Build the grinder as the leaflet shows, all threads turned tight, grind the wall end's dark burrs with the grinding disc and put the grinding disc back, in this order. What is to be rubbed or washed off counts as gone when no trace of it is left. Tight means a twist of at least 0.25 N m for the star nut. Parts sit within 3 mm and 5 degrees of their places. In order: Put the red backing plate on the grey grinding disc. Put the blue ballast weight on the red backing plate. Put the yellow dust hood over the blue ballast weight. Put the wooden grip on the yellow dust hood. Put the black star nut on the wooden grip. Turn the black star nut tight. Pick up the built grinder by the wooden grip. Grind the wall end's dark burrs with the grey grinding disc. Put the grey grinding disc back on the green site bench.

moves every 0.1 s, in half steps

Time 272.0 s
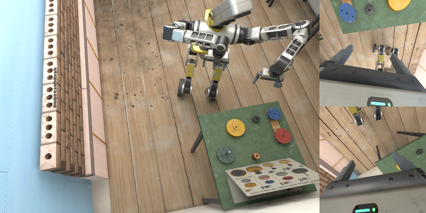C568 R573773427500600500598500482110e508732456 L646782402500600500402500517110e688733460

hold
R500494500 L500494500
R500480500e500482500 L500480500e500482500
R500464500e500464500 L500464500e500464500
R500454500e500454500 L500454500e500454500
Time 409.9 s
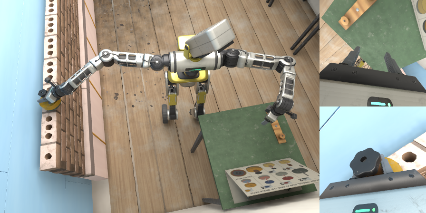C568 R313783381409541491505533594040e414758437 L648799354500600500438500422072e671759421

R567516506
R521518496
R472514483
R466496468
R479480453
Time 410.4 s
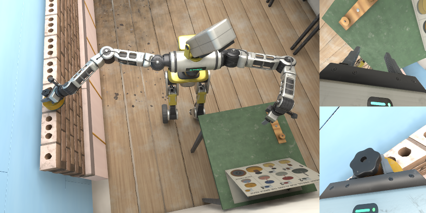C568 R316782380410543492507533594040e414757438 L649799354500600500438500422072e671759421

R478494455493496501500
R468520468496498500490
R495528487496498498490
R536522498496498498490
R562516508496500500490e505476563
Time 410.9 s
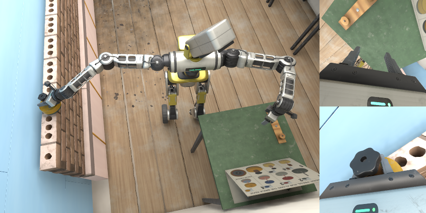C568 R314783375410542490505533594040e414759433 L648799354500600500438500422072e671759421

R566516505496500498490
R518518493495500496490
R467518481
R437516474
R439516475
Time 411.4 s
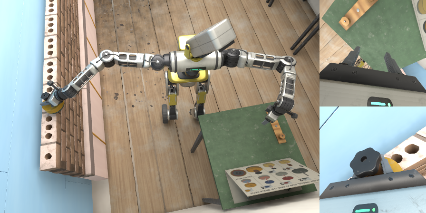C568 R315783375410543492507532594039e414760432 L649799354500600500438500422072e671759421

R484514486
R534512498
R566514505
R567518506
R518518493
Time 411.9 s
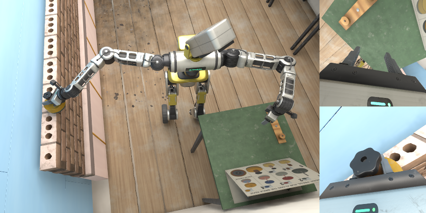C568 R321783377409540490505533594039e414756439 L649799354500600500438500422072e671759421

R467518481
R439516475
R441516476
R484514486
R534512498
